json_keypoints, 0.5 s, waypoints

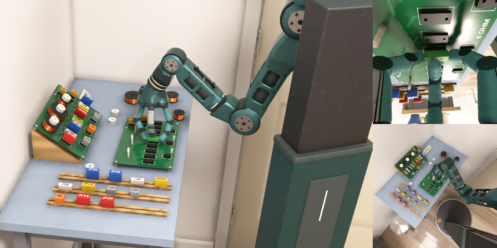R 244 336 38, -36 11 -93, -78 -58 24, 29, tips 0 -26 151, 27 16 152, 9 -5 133. Base. Camera -1089 795 949, 79 -33 -52, -35 -93 7
{"arm": {"points": [287.4, 323.2, 149.6, 262.9, 350.2, 32.8, 225.1, 322.0, 44.2], "thumb": [0.0, -26.3, 150.5], "index": [27.1, 15.6, 152.4], "middle": [8.8, -5.1, 133.5]}, "base": [0.0, 0.0, 0.000]}

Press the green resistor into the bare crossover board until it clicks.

{"arm": {"points": [287.5, 323.6, 169.8, 270.6, 356.2, 50.6, 217.5, 316.4, 66.7], "thumb": [0.0, -33.4, 152.2], "index": [29.8, 17.2, 153.2], "middle": [-24.9, 14.1, 151.6]}}
